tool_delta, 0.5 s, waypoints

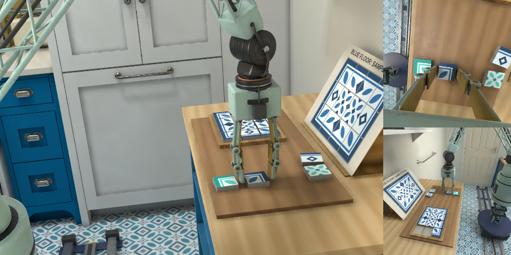R 124 619 1182, 0 100 0, 99 0 13, 69. Camera 667, -3 38 93, 100 8 0

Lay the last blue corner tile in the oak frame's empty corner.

R500500502500500500484
